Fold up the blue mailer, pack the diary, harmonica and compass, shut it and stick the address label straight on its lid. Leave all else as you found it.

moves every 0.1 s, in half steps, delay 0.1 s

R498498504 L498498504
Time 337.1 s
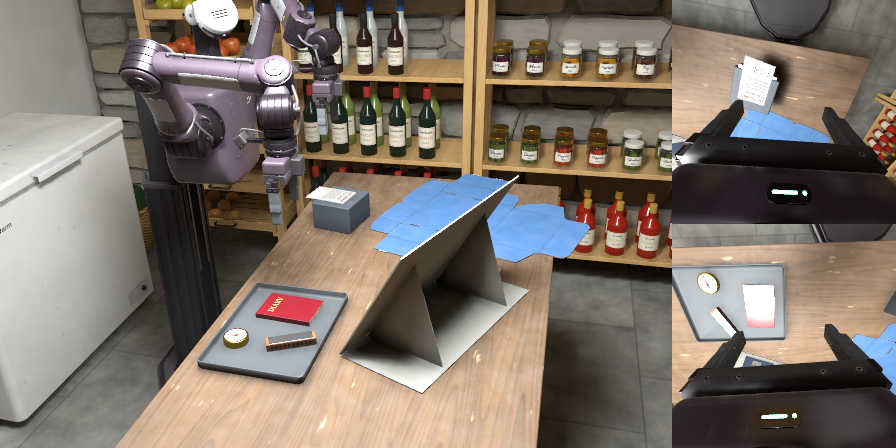C527 R464664590500600500524500597110e394590620 L486657701500600500524500597110e450576776

R499494503 L498496504
R499486503e504488499 L499488503e502490496
R497476502e503476498 L498476501e504476495
R497466502e503466498 L497466502e504464495
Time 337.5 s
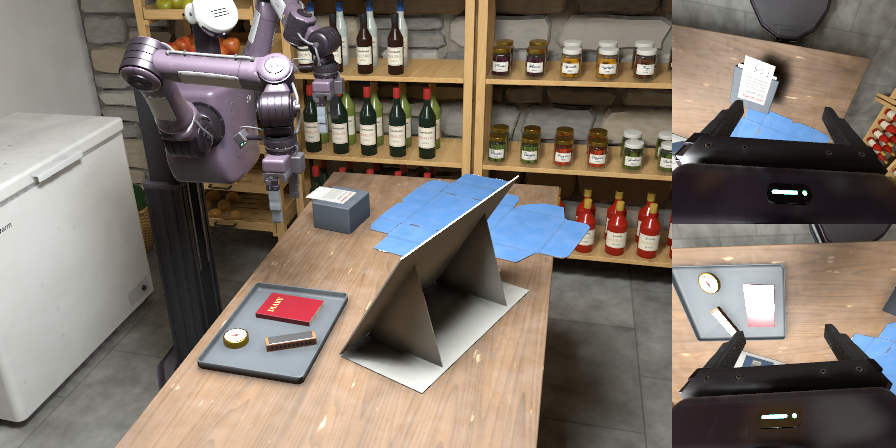C527 R464662590500600500524500597110e394589620 L486655701500600500524500597110e450575776

R498456504e504460499 L497456502e501460497
R499446503e507456503 L498448504e495458496
R499448503e507456503 L499450503e497458495
R498456504e506458501 L499456503e502460496
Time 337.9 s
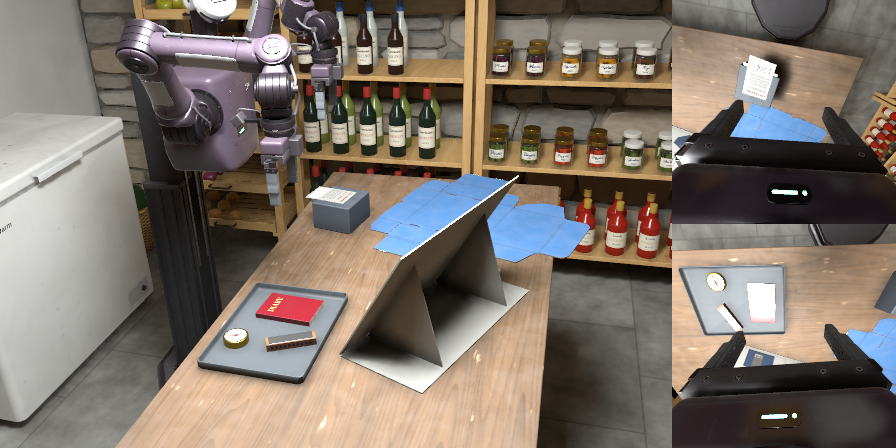C527 R464652590500600500524500597110e394580621 L486645701500600500524500597110e450567776

R497460502e504460499 L499460503e502460496
R498458501e504460499 L499458503e502460496
R499456503e504458499 L497456502e502460496
R498456504e504458499 L497458502e502460496
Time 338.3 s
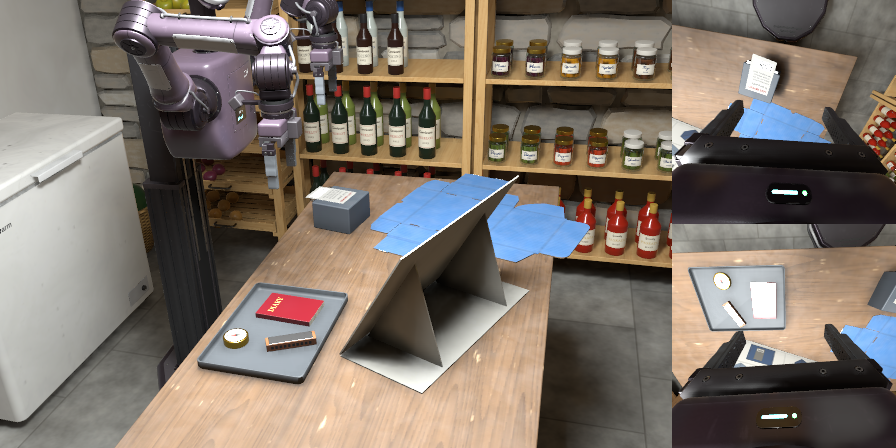C527 R464643590500600500524500597110e394571621 L486636701500600500524500597110e449557776

R498458504e503460498 L498460504e502460496
R498458504e505460497 L499460503e502460496
R499458503e506460498 L499460503e502460496
R498456501e506460501 L498458504e502460496
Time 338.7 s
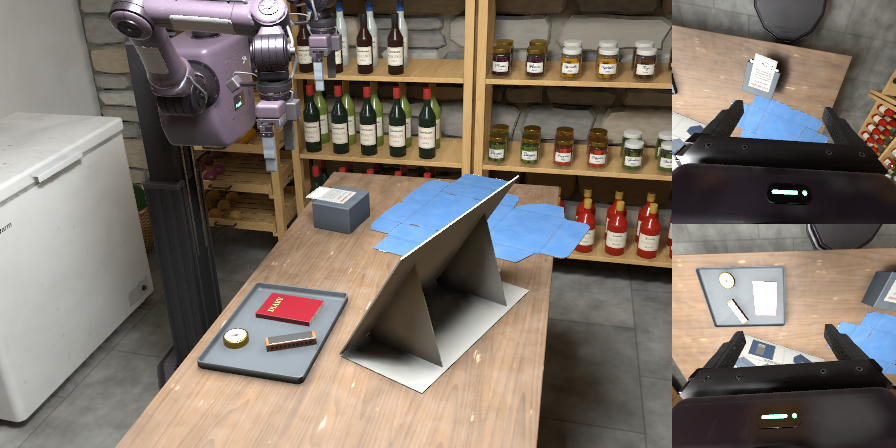C527 R464634590500600500524500597110e394562621 L486627701500600500524500597110e449548776

R497458502e504460499 L498458504e502460496
R498458504e503460498 L497458502e502460496
R498458504e506460498 L497460502e502460496
R498458504e504460499 L499460503e502460496
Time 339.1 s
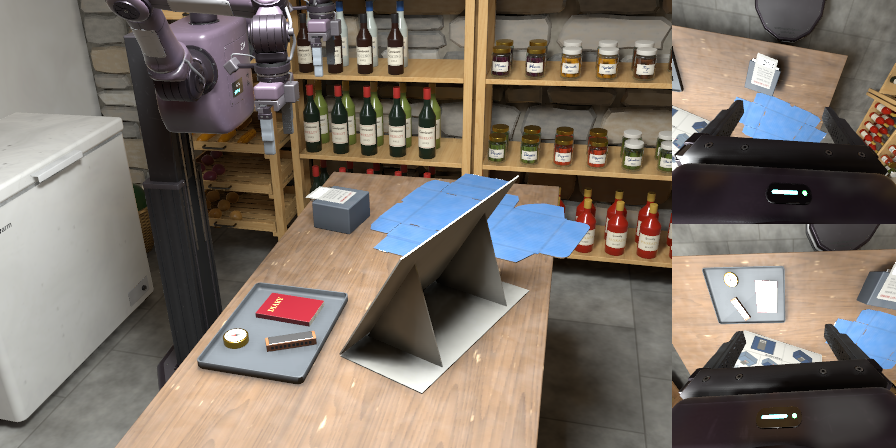C527 R464625590500600500524500597110e394553621 L486618701500600500524500597110e449539776

R498462504e505462497 L499462503e504460495
R499468503e503464493 L498468504e508462495
R498480501e504474495 L498480504e507474496
R497492502e503490498 Le504490495
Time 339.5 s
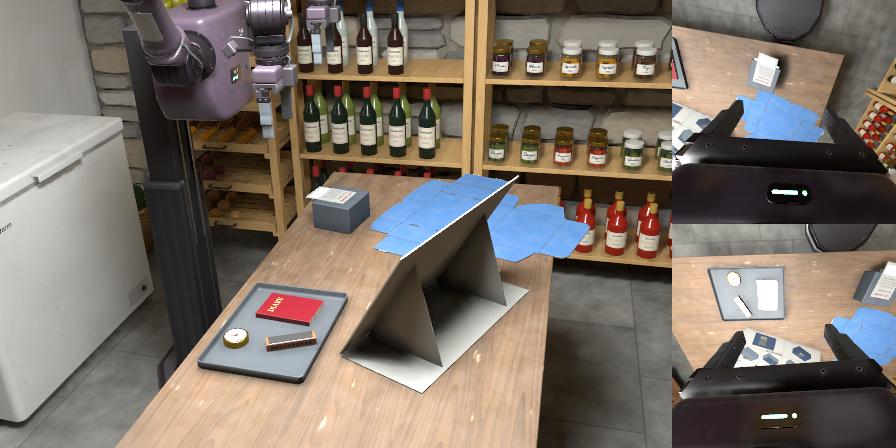C527 R464618590500600500524500597110e394544620 L486610701500600500524500597110e450530776

hold
hold
hold
hold
B499504496
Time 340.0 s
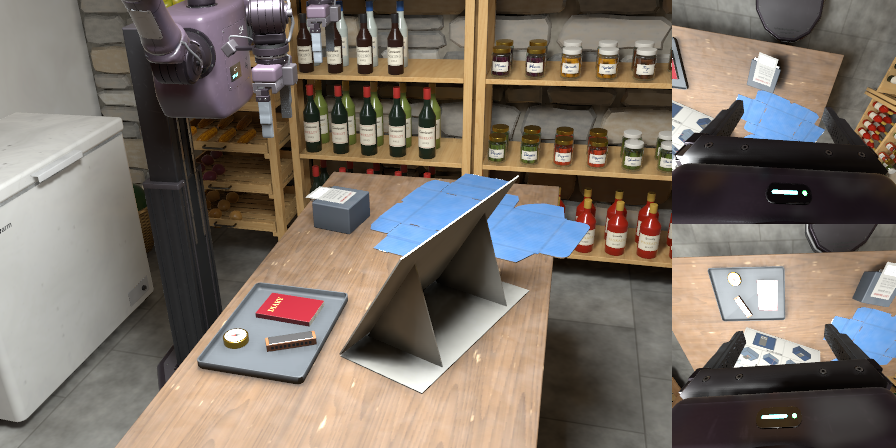C527 R464617590500600500524500597110e394543620 L486610701500600500524500597110e450529776

B497511489
B495519481
B493526475
B492533468
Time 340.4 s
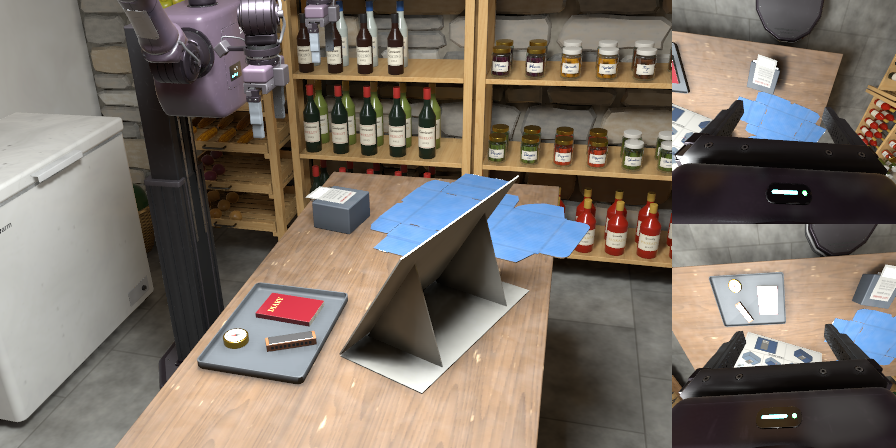C527 R458618592500600501528499596110e390543625 L485610703500600501528500596110e452529779

B491540461
B490546455
B488551450
B488556445
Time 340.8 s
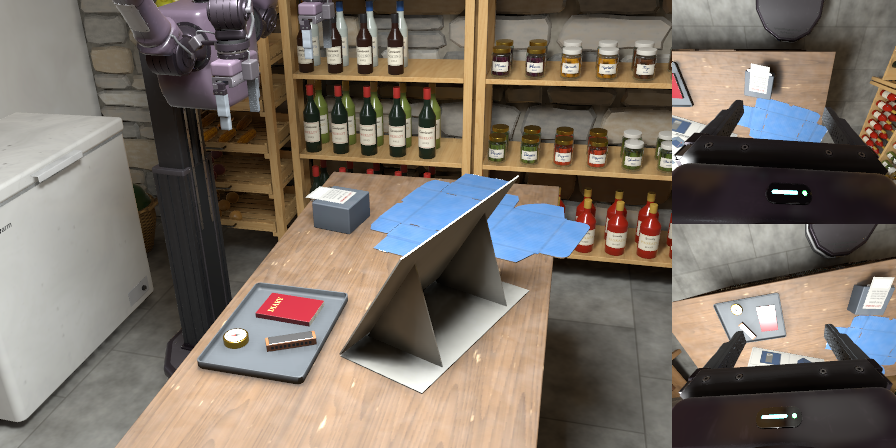C527 R441617605500600500540500592110e379543644 L482610712500600500540500592110e458529790

L498498504 B487560440
B487564437
B486567435
B486568433
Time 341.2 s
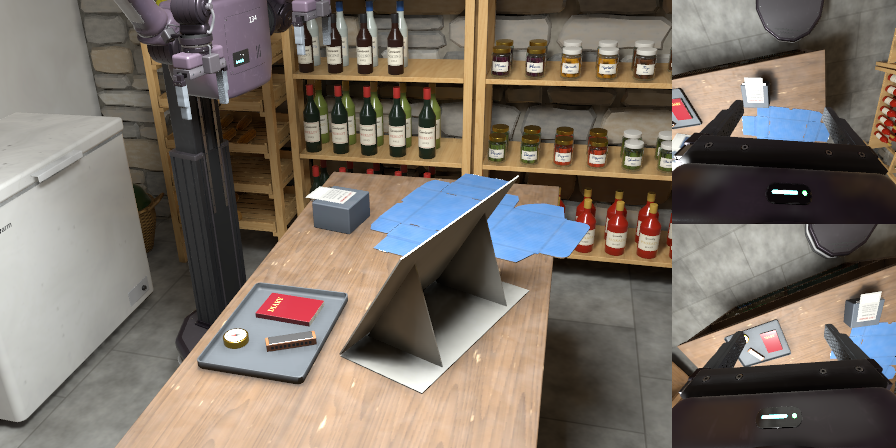C527 R420617626500600500556500583110e366543674 L479610723500600501556500583110e470529804

B485569432
B486569433
B486568434
R501498502 B486565435
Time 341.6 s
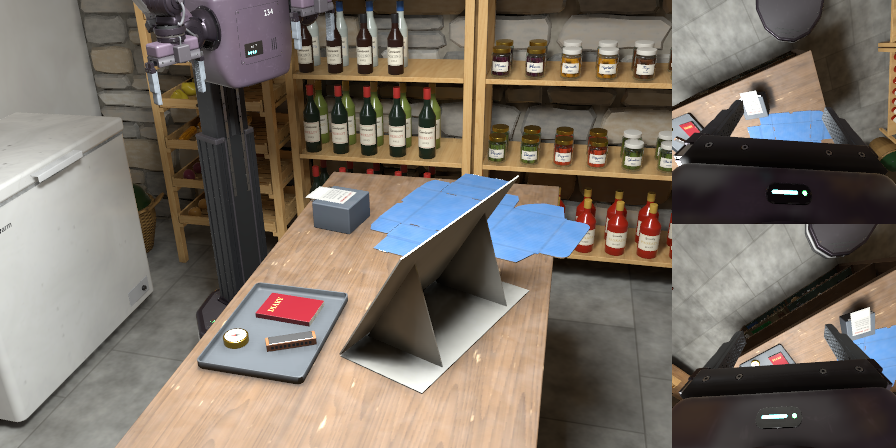C527 R401617655500600500572500569110e358543713 L479610738500600500572500569110e487529818

B486563437
B487560441
B488555446
B489550451
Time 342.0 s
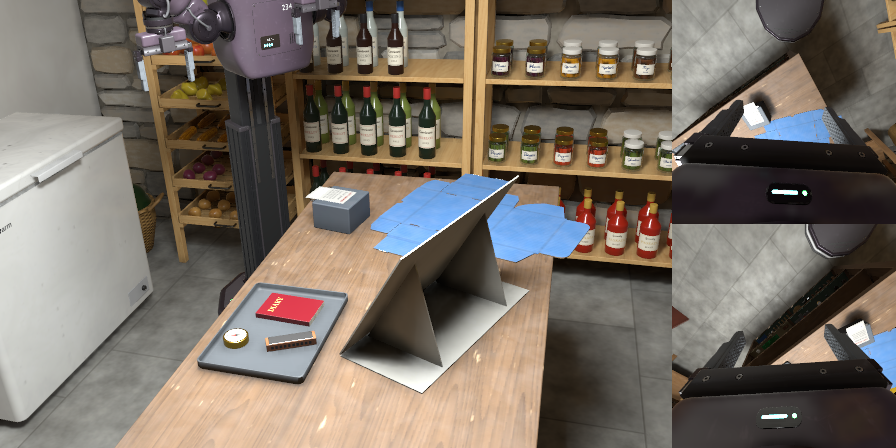C527 R389617683500600500584500555110e358543749 L481610750500600500584500555110e504529827

B490545456
B491539462
B493532468
B494524475
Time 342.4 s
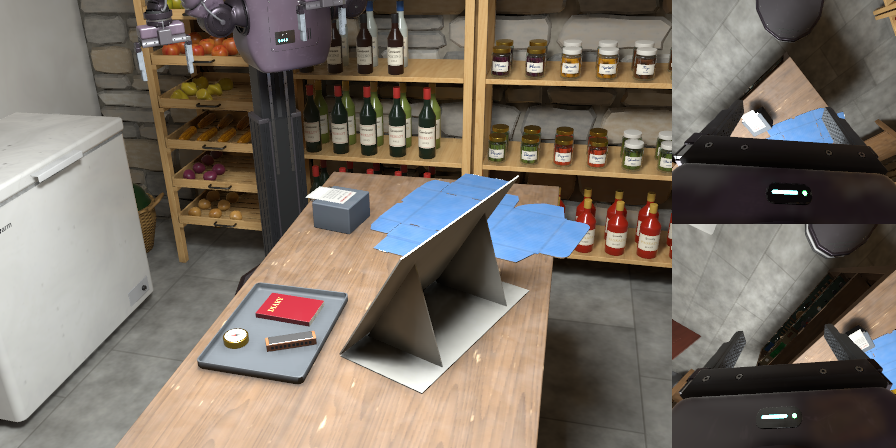C527 R385617703500600500590500543110e363543774 L485610758500600500590500543110e518529832

B495517483
B497510491
B500504496
B501505496
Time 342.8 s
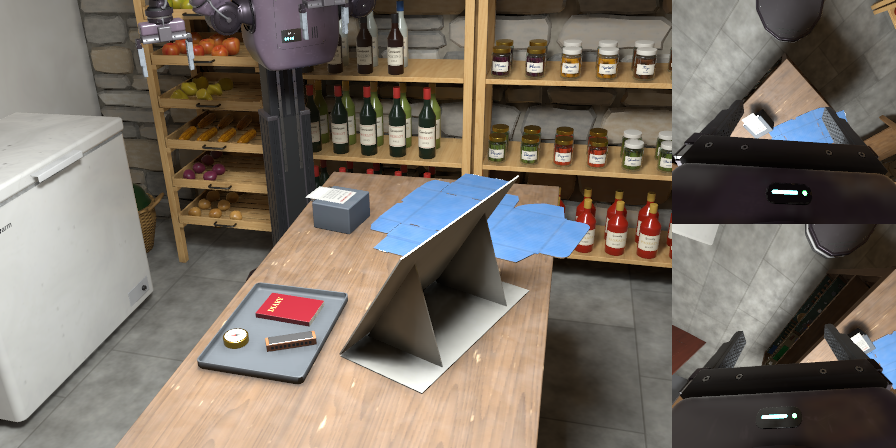C527 R384617711500600500592500539110e365543784 L486610761500600500592500539110e524529833

B502511491
B504519485
B506526480
B508533476
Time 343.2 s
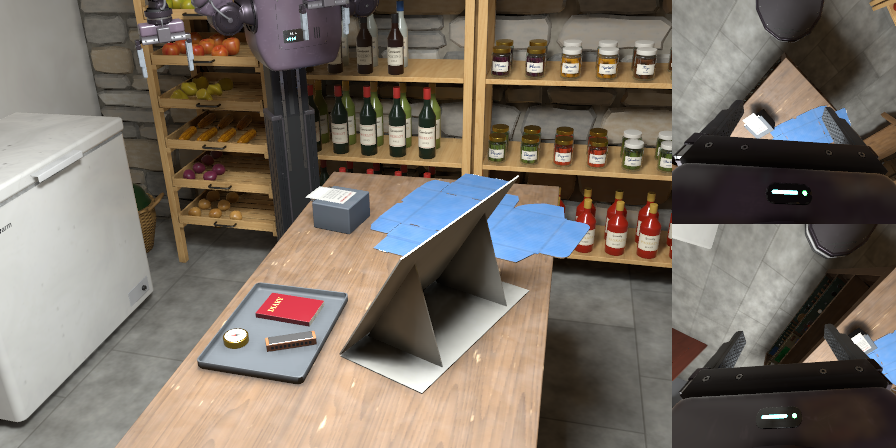C527 R383618713501600501593499536110e368543788 L487610760500600501593499536110e528529833

B509540471
B510545466
B512549461
B514553458
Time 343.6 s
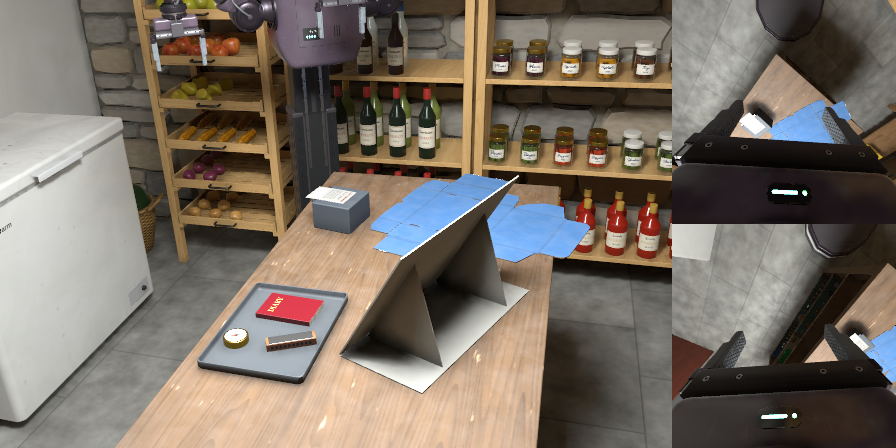C527 R391617724500600500596500527110e381543798 L499610760500600500596500527110e544529829

B515558455
B515561453
B516564451
B517566449
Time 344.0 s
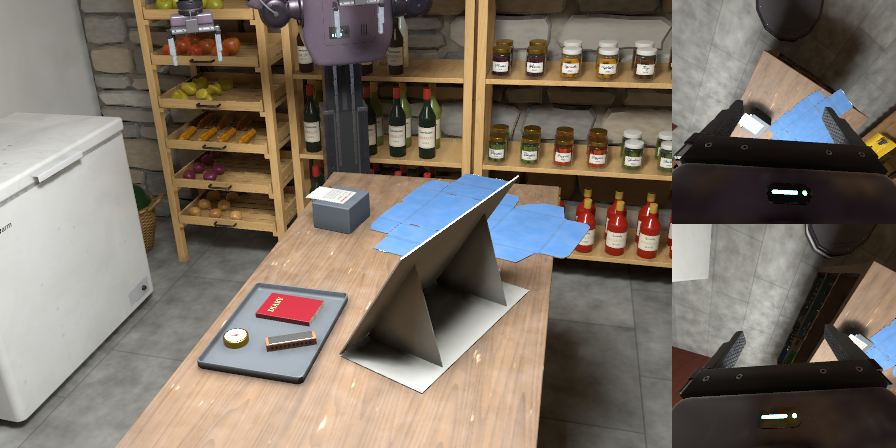C527 R400617737500600500599500513110e400543812 L512610758500600501599500513110e566529820

B518568447
B518569447
B518569447
B518568447
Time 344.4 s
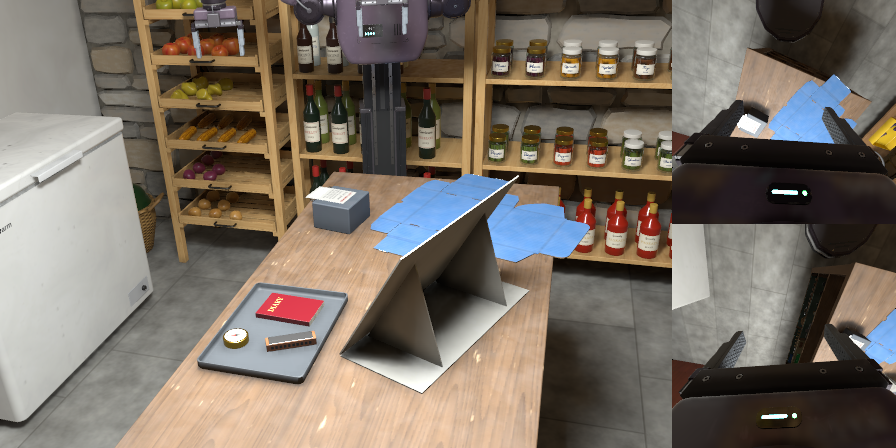C527 R414617751500600500600500497110e425543824 L528610753500600500600500497110e590529805

B517566448
B516565450
B516562452
B515559455
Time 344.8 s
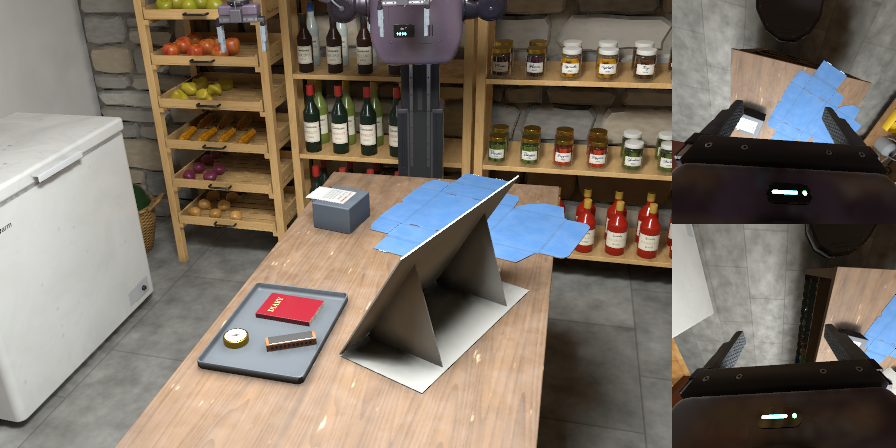C527 R429617761500600500598500481110e452543832 L542610746500600500598500481110e612529788

B514555457
B512550461
B511545465
B509540469
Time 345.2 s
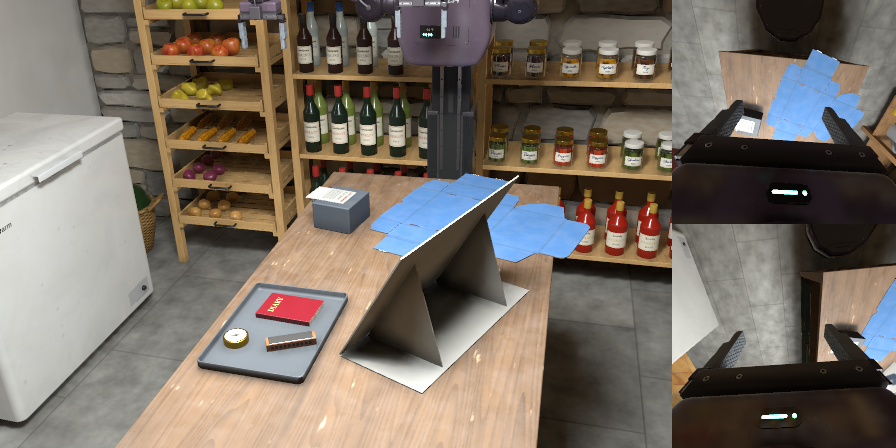C527 R443617768500600500595500469110e475543836 L552610738500600501595500469110e627529770

B508534474
B506527479
B505520484
B503514489
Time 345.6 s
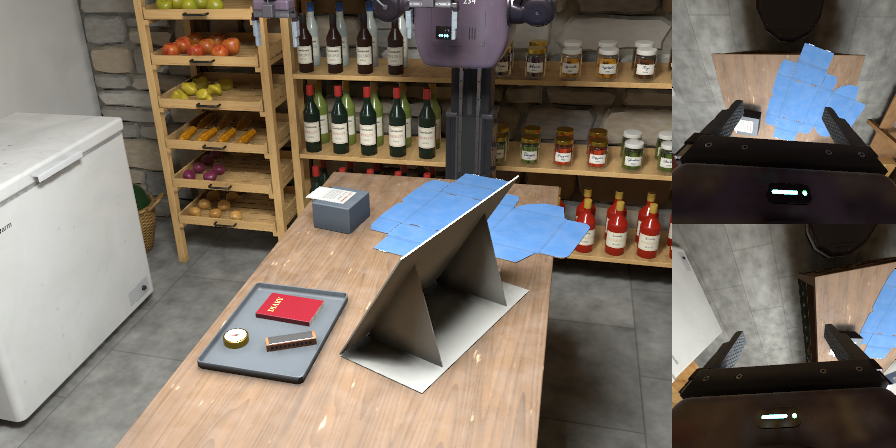C527 R451617771500600500592500462110e490543836 L558610733500600500593500462110e636529759

B501507495
hold
hold
hold
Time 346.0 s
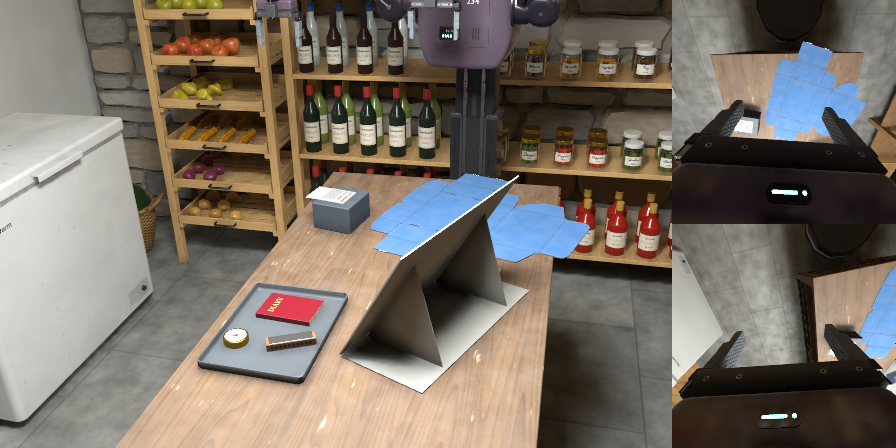C527 R452617772500600500592500461110e493543836 L559610733500600500592500461110e638529756

hold
hold
hold
hold
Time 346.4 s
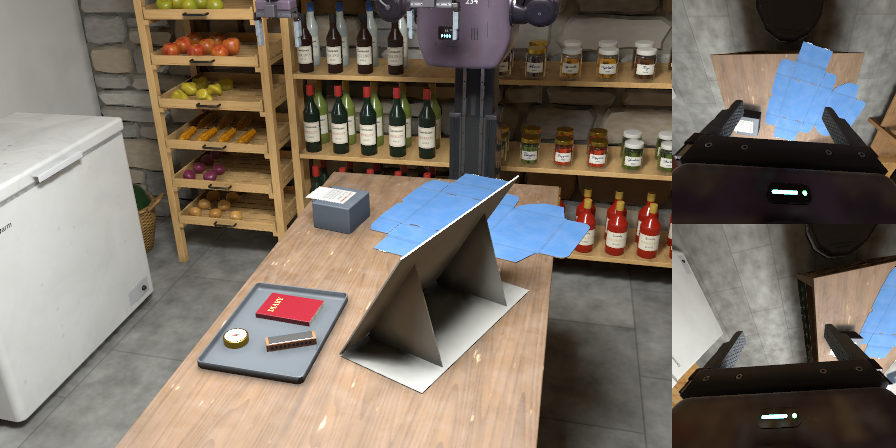C527 R452617772500600500592500461110e493543836 L559610733500600500592500461110e638529756

hold
hold
hold
L502500499501498502500
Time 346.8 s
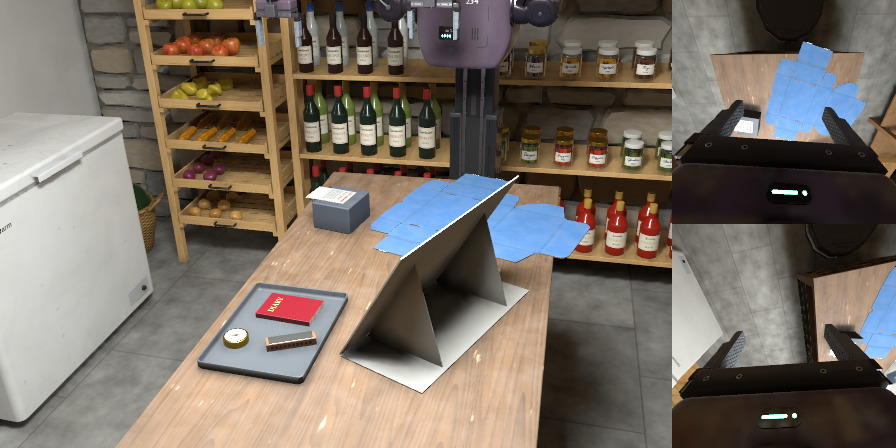C527 R452617772500600500592500461110e493543836 L559610733500600500592500461110e638529756

L497502495501494504500
L490504492500486507500
L481504489502480511500
L473506484504474514500e498520453
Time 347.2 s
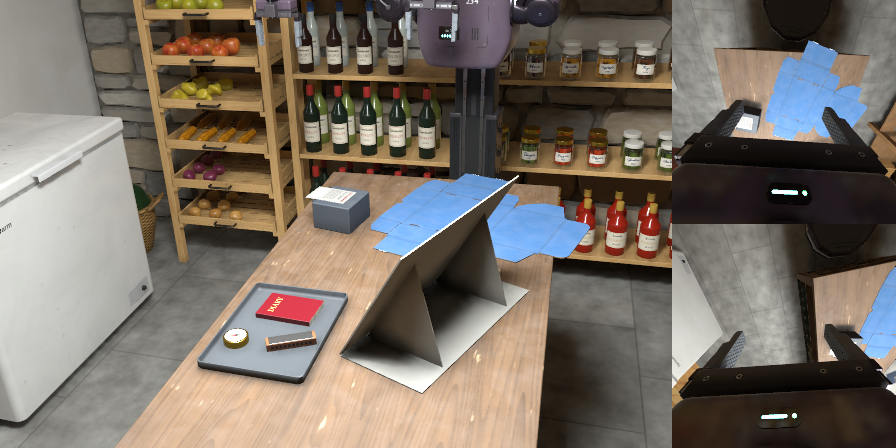C527 R452617772500600500592500461110e493543836 L557611731497600501595504468110e639530754

L467508476505466518500e499526441
L465510468508458519500e502532437
L465512461511450521500e504540433
L465516451513442523500e506548429
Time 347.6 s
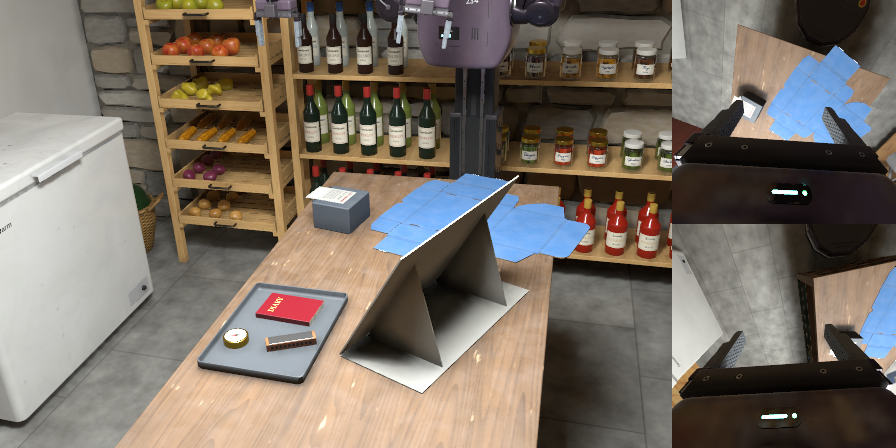C527 R452617772500600500592500461110e493543836 L548613725483598503598517496110e639535742

L469518441515434523500e508556428
L475522433519428521500e510564427
L483530423520424520500e512572427
L494540411524418518500e516580432
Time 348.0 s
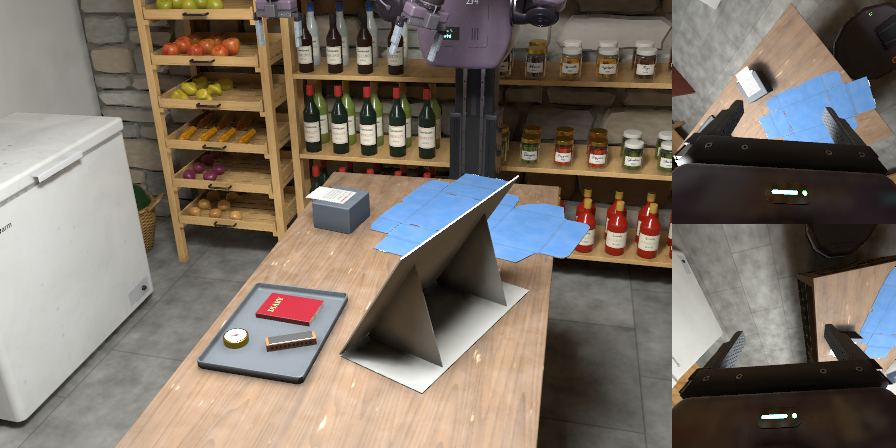C527 R452617772500600500592500461110e493543837 L541618711466594502583529548110e641547726

L509550404525412517500e520586439
L524560398528410513500e523588447
L540570397528410510500e525590455
L557582401526410507500e525592462
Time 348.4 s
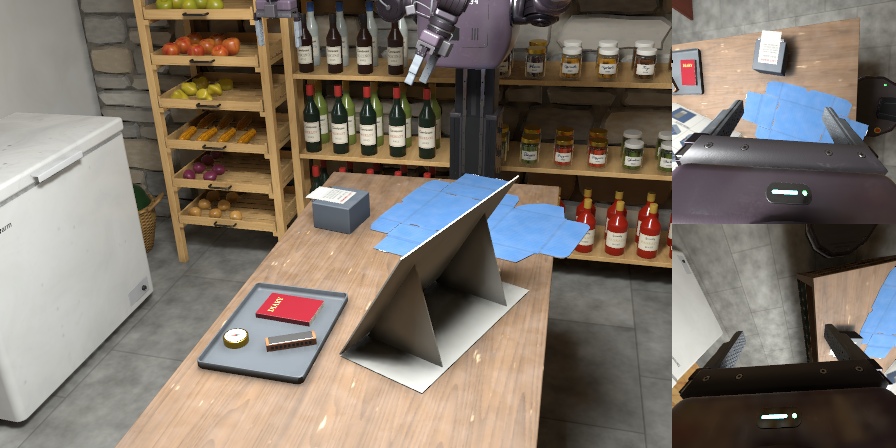C527 R452617772500600500592500461110e493543837 L544630689457590495531520593110e646565713

L571590408524410504500e529590471
L583596415522412500500e527584480
L592598425519418497500e527578487
L599596440518424495500e526574492
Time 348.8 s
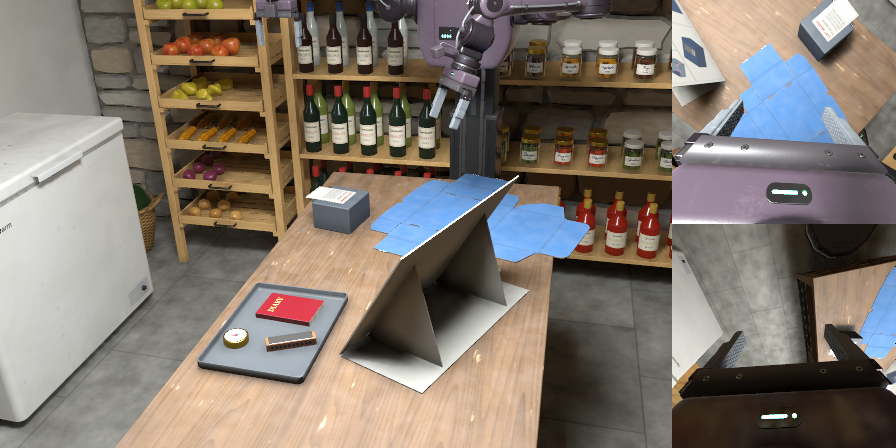C527 R452617772500600500592500461110e493543837 L559651669463592484465503594110e653585707

L602592452514430493500e528566499
L600584463511436491500e524556501
L592572473509446492500e519548504
L582560482507456493500e518538505
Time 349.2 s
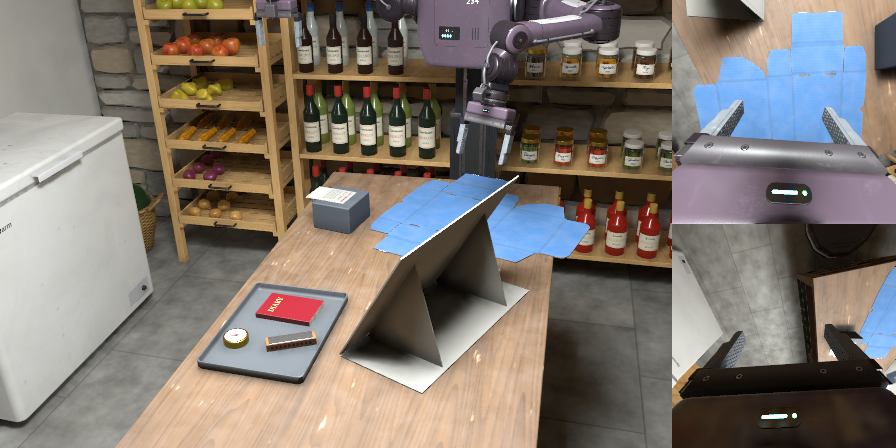C527 R452617772500600500592500461110e493543837 L581670658479595479423497563110e660599706

L567550489505464492500e509530503
L549534494503474493500e504522502
L532520498502484496500
L517508501
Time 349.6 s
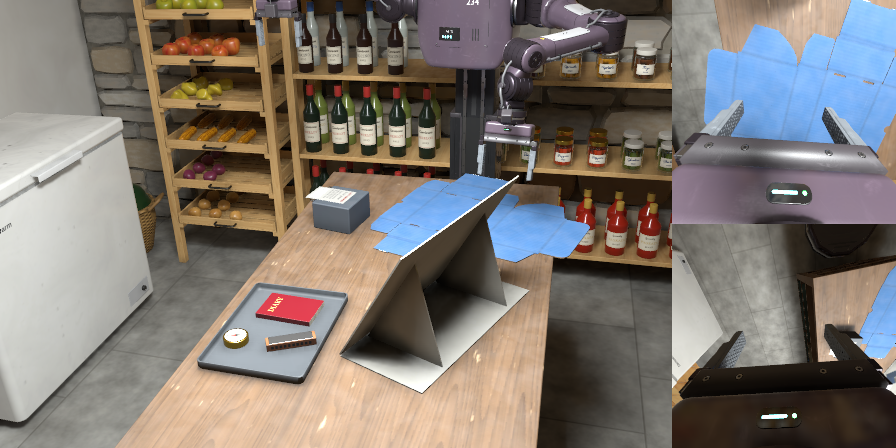C527 R452617772500600500592500461110e494543837 L594680656489597478410500543110e665606707

hold
hold
hold
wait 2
L502498503
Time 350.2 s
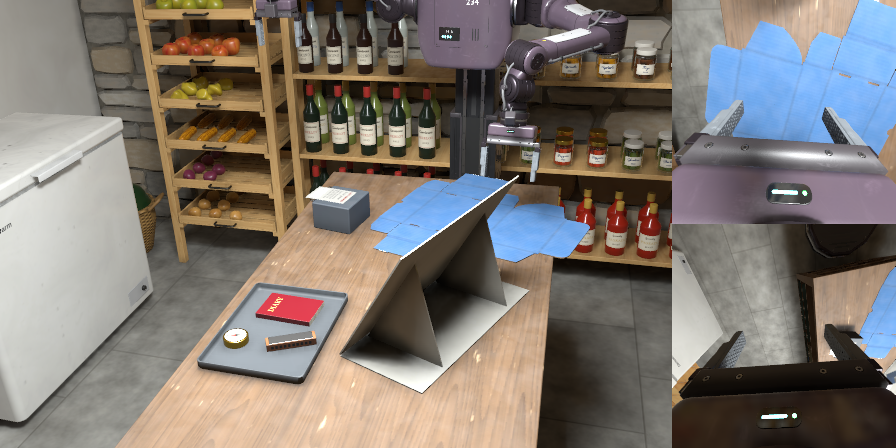C527 R452617772500600500592500461110e494543837 L595681656490597478409500541110e665607708

hold
hold
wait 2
R501500504
R497502509497500499500
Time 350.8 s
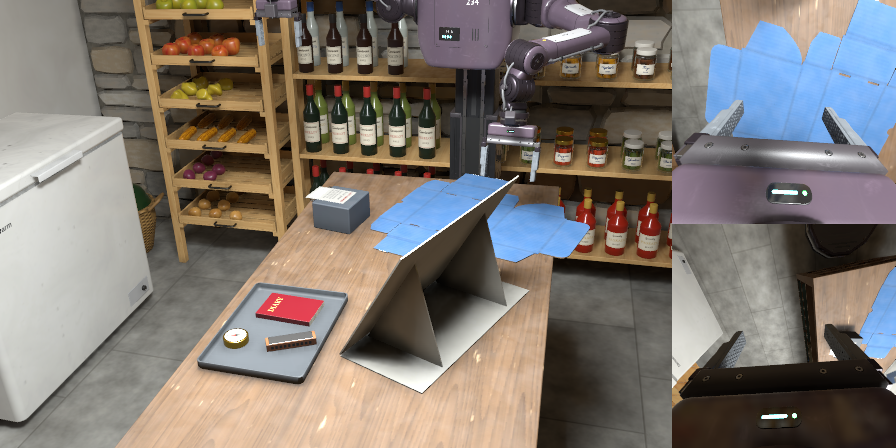C527 R452617772500600500592500461110e494543837 L595681656490597478409500542110e665607708

R494504516496502498500
R488508522495502496500
R486512526492502495500
R485516529491502494500
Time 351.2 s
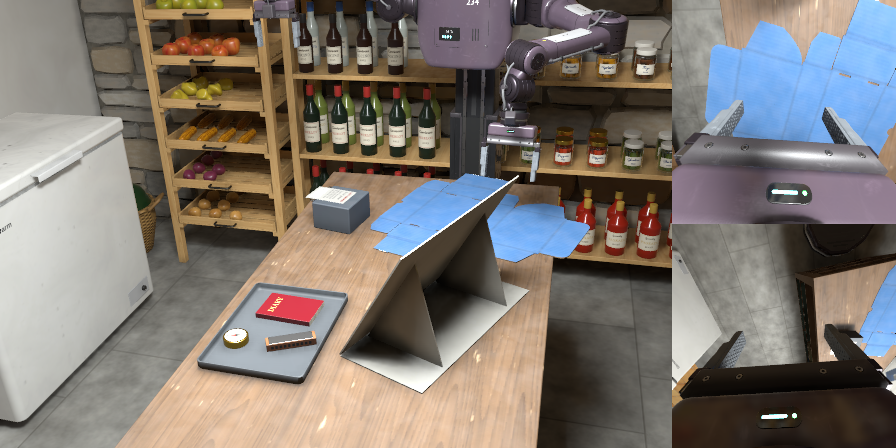C527 R450619775502600498592497460110e492545840 L595681656490597478409500542110e665607708

R486522530490502492500e478530531
R486530530489500490500e473538535
R488538529489498490500e474544534
R493546526488498489500e474550534
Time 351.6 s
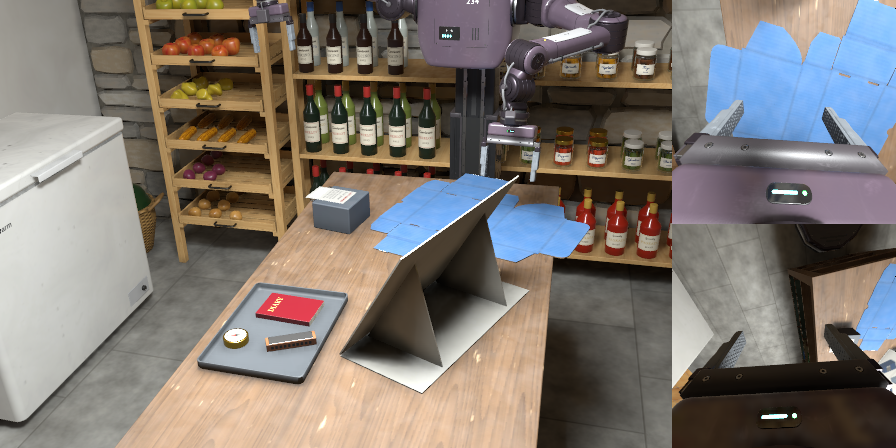C527 R447624781508599490591488460110e488552848 L595681656490597478409500542110e665606708

R500552522487496487500e474558534
R507560514486494485500e472564530
R513568506486490485500e470572524
R523572492484486487500e469576515
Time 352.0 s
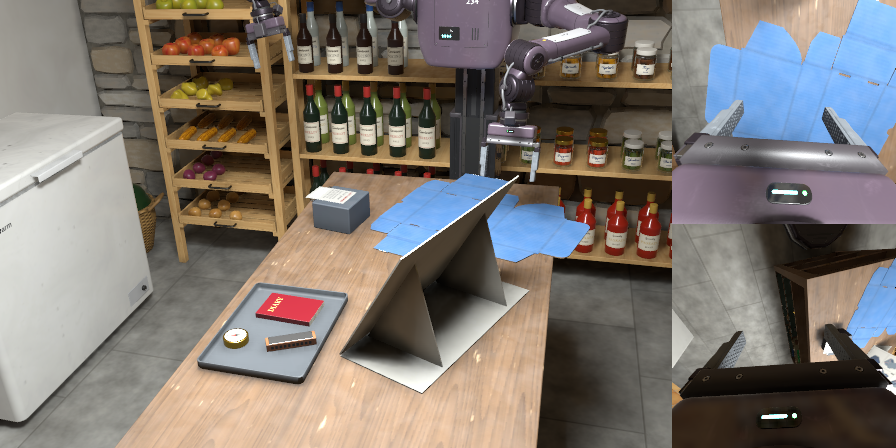C527 R446636785518596480590475464110e483565856 L595681656490597478409500542110e665606708

R533576478483482485500e467582505
R544578464483476485500e464590492
R551578450482468488500e463590476
R557576437481464489500e464588459
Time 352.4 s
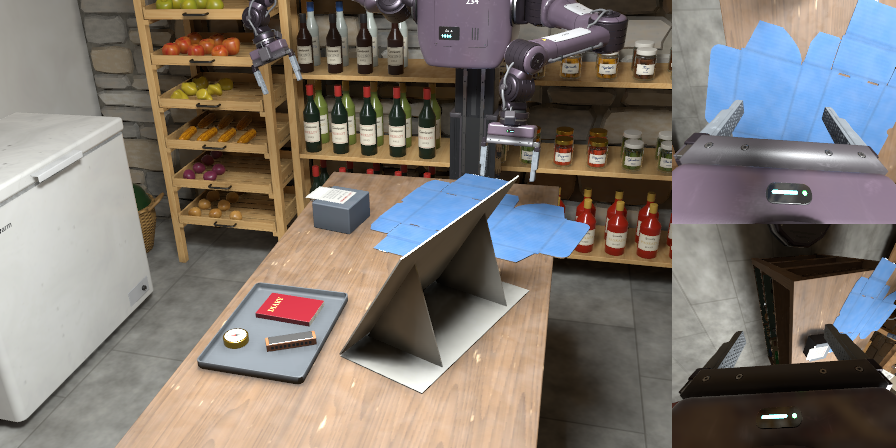C527 R452653781533590472590461481110e476582859 L595681656490597478409500542110e665606708

R563572428479460490500e466586448
R572568420476456492500e471584438
R581564416475454495500e476582430
R591556412475452498500e481572419
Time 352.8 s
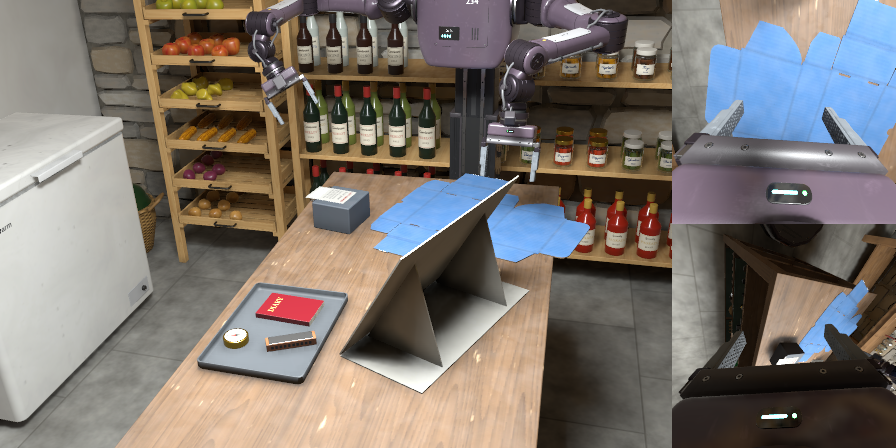C527 R465670764549582470587454516110e469600849 L595681656490597478409500542110e665606708

R598546409476448499500e489564407
R604540410475446502500e494558396
R609534414474444505500e502548394
R612526419474444505500e508534392
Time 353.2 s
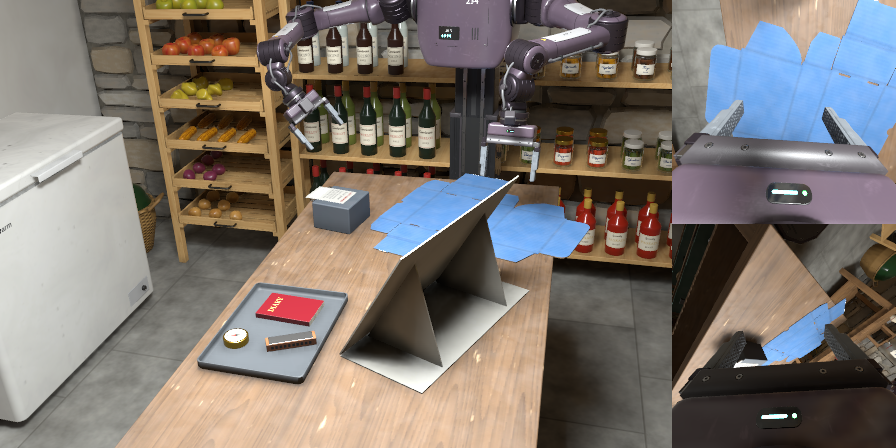C527 R486681744561576477572460557110e467614830 L595681656490597478409500542110e666606708

R614518426474442508500e516524389
R614512430473440510500e525514388 L502496503
R610508438473442513500e529502390
R605506445474442515500e536494390
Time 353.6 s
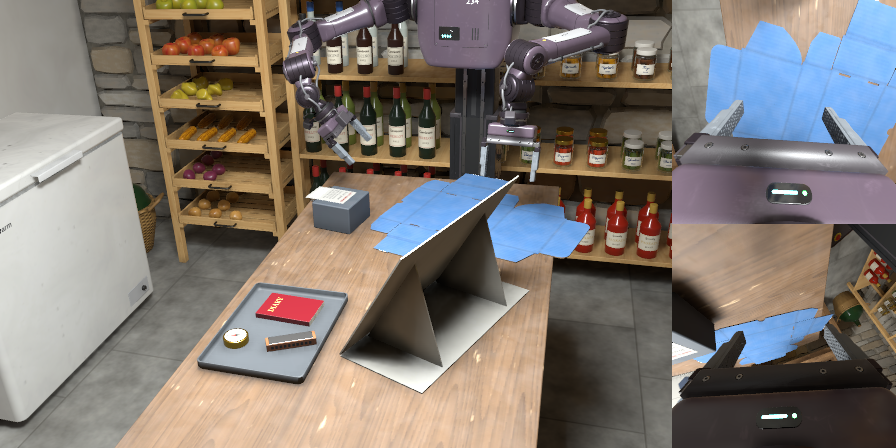C527 R510686727564576491540477589110e470620806 L595681656490597478409500542110e666606708

R598504453475440516500e544488395
R591500457476442518500e550482401
R583498462476444518500e552474408
R575498468477444520500e557468415
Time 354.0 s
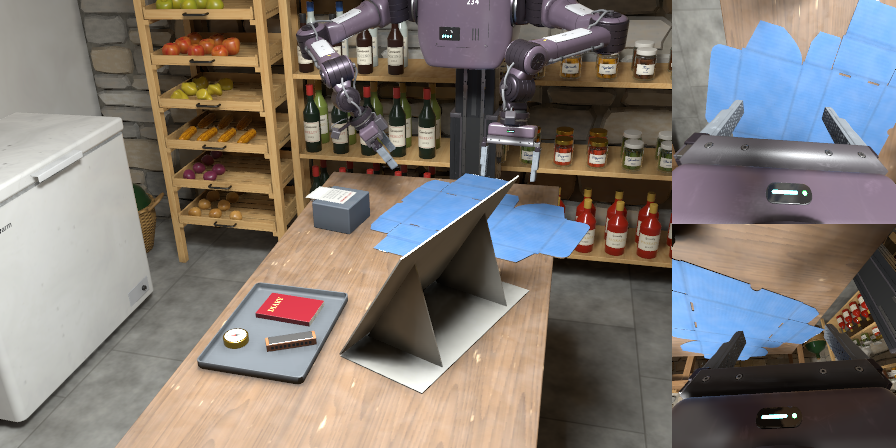C527 R532687715555583503497498600110e478617785 L595681656490597478409500542110e666606708

R565498472478446521500e559466423
R557496474478448521500e560466432
R550494477481452522500e562464441
R542494480483454521500e562464445
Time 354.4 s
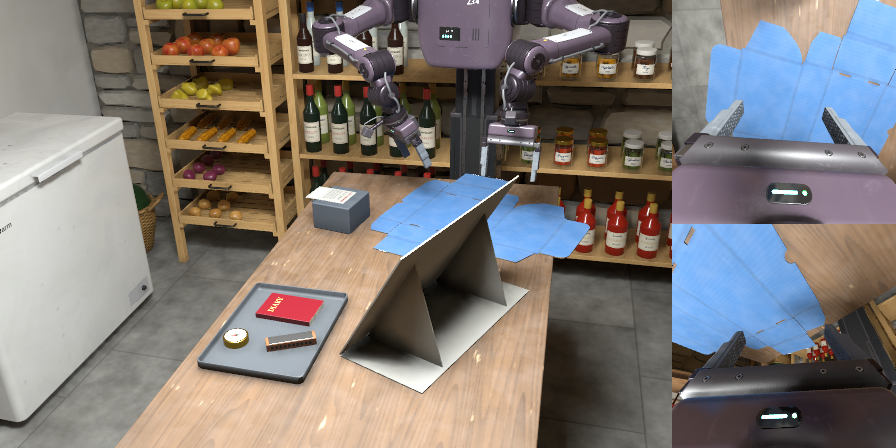C527 R547687708539592509455510589110e490610768 L595681656490597478409500542110e666606708

R536494481484458520500e559466454
R528494484485462522500e556468461
R522492486487464520500e553472468
R519490485488468518500e548476475
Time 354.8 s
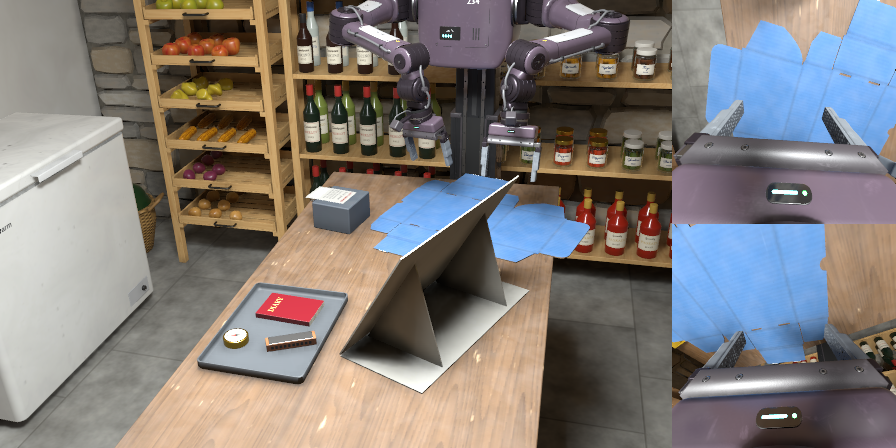C527 R555686703520598508427510568110e502602759 L596681656490597478409500542110e666606708

R516492487489472517500e543478479
R510492489493476514500e538482482
R509494492493480512500e535484487
R506494494494484509500
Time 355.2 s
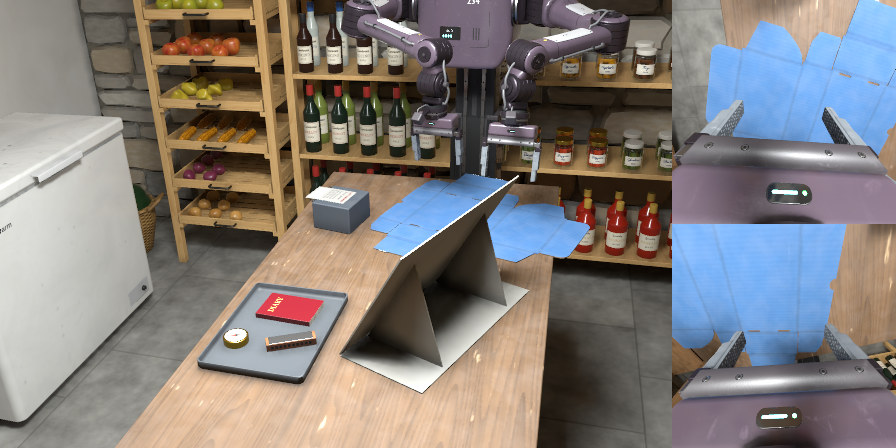C527 R558684699506600503413504550110e511597754 L595681656490597478409500542110e666606708

R505494497495490508500
R502494499496494505500
hold
R499500503500498500500
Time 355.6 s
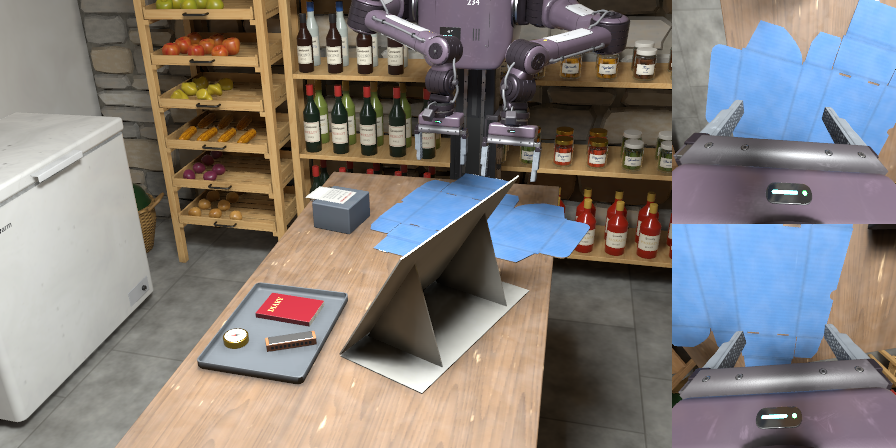C527 R560684697500600500409500542110e515594753 L595681656490597478409500542110e666606708

R499500503
hold
hold
hold
hold
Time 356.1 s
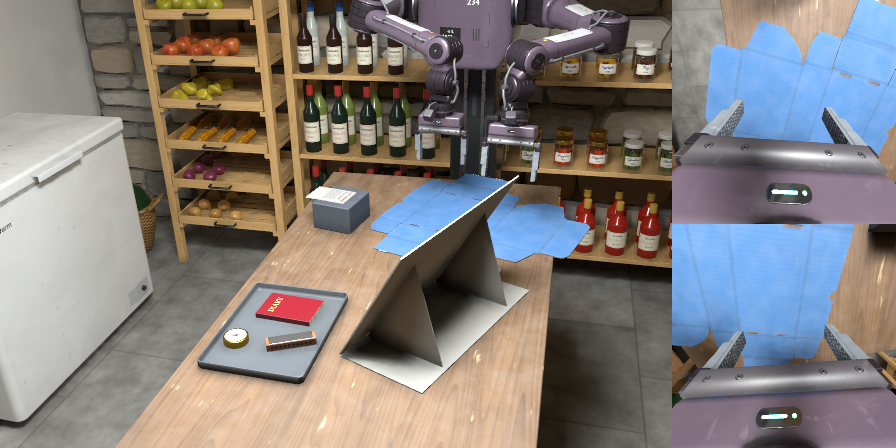C527 R560684697500600500409500541110e515594753 L595681656490597478409500542110e666606708

R497496507
hold
R499498506
hold
hold
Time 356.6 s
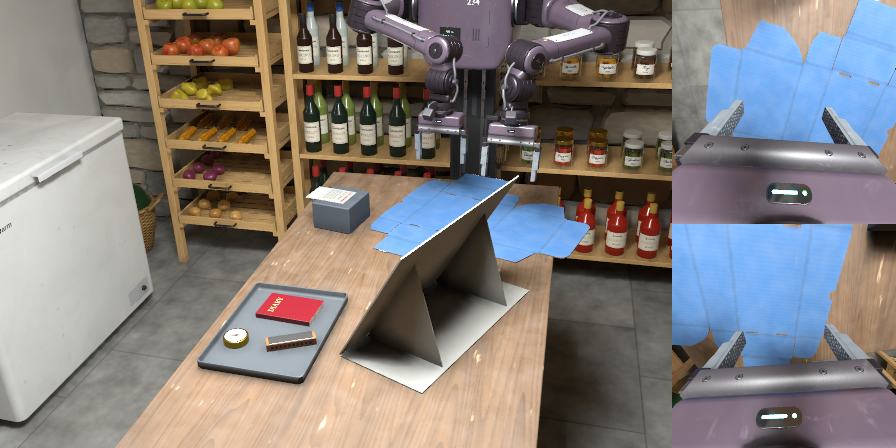C527 R560683698500600500409500541110e515594753 L595681656490597478409500542110e666606708

R499522503500502500460e509502496 L485512481494498502460
R498544501500502500460e513508494 L468524459488498503460
R498552501500500500460e514520493 L463530450488500503460
R498552501e514528493 L463528450489500505500
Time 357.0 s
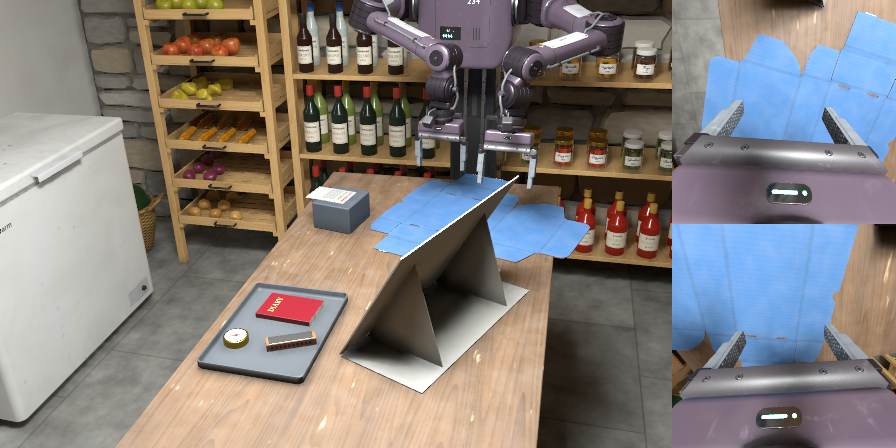C527 R560690698500600500409500542102e516595753 L591685650488596473409500541110e662607707

R498552501500500500460 L464528452487500506500
R499552503500500500460 L465528454486500507460
R499552503497500499460 L465528454487500506460
R498550501497500499460 L464528452486500504460
